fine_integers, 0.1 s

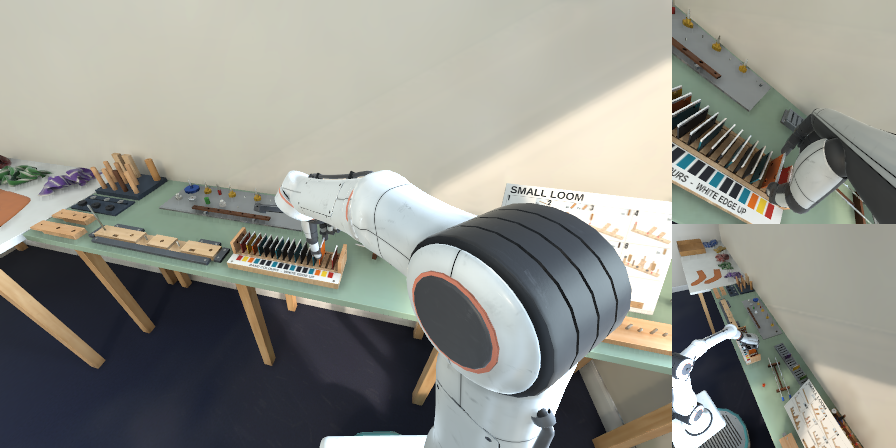R 619 191 97, 0 -6 -100, 97 -25 2, 36, tips 20 26 176, 21 103 178, 9 63 94, -14 59 84, -31 58 76. Camera 27 156 643, 78 -1 -62, -1 -100 0
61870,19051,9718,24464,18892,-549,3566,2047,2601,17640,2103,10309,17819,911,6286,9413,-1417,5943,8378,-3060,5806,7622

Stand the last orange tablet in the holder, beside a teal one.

61964,19058,9423,24478,18898,-379,2037,2058,3200,17560,2225,9697,17750,912,6294,9413,-1468,5918,8394,-2996,5799,7626
